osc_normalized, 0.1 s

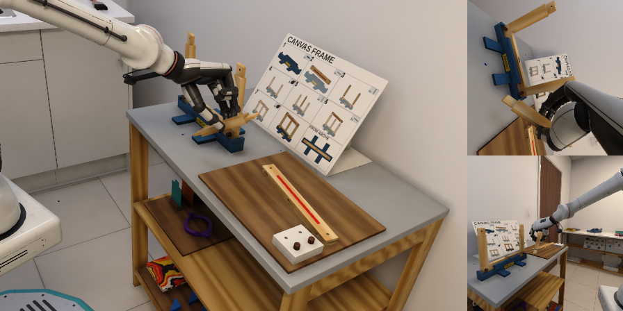R 567 -265 148, 20 -55 -81, 98 13 16, 21, tips 22 47 175, 33 89 178, 9 89 177, -14 61 79, -31 60 72. Base. Camera -251 -862 671, 70 48 -52, 61 -79 10

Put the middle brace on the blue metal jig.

[0.057, 0.095, 0.071, -0.149, -0.080, 0.106, 0.90, 0.000, 0.000, 0.000, 0.000, 0.000, 0.000, 0.000, 0.000, 0.000, 0.000, 0.000, 0.000, 0.000, 0.000, 0.000, 0.000, 0.000, 0.000]
